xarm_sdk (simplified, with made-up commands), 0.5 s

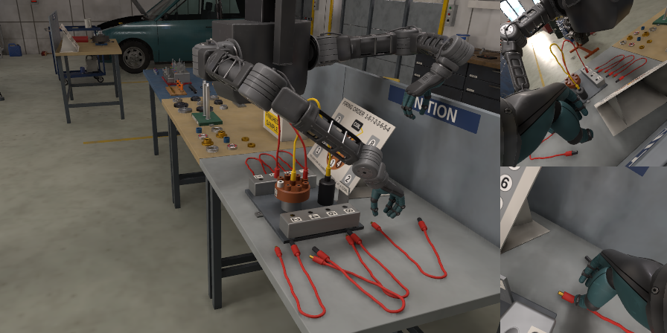R 536 73 869, -13 4 -99, 27 96 0, 25, tips 15 27 124, 21 66 125, 4 67 125, -12 68 121. L 433 310 1125, -7 19 -98, 42 89 15, 28, tips 15 -25 125, 21 -69 126, 4 -68 126, -12 -68 122. Base. Camera 1257 -915 1500, -76 52 -39, 56 83 2
right.set_servo_cartesian([535.8, 73.5, 869.1, 180.0, -7.6, 164.2])
right.set_gripper_position(223)
right.move_thumb(15.2, 26.7, 124.3)
right.move_index(21.0, 66.5, 125.0)
right.move_middle(3.7, 67.3, 125.3)
right.move_ring(-12.0, 67.7, 121.3)
left.set_servo_cartesian([432.7, 310.0, 1125.2, 171.5, -8.1, 155.8])
left.set_gripper_position(249)
left.move_thumb(14.9, -25.2, 124.7)
left.move_index(21.1, -68.6, 125.7)
left.move_middle(3.9, -68.2, 125.7)
left.move_ring(-12.3, -68.5, 121.7)
base.move(0.0, 0.0, 0.0)

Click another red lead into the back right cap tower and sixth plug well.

right.set_servo_cartesian([533.4, 71.8, 848.4, 180.0, -7.7, 164.2])
right.set_gripper_position(226)
right.move_thumb(15.4, 26.8, 124.4)
right.move_middle(4.5, 68.0, 125.2)
left.set_servo_cartesian([430.9, 307.5, 1111.0, 171.5, -8.1, 155.4])
left.set_gripper_position(248)
left.move_thumb(14.4, -24.4, 124.8)
left.move_index(21.1, -68.7, 125.6)
left.move_middle(3.9, -68.6, 125.7)
left.move_ring(-12.6, -69.1, 121.7)
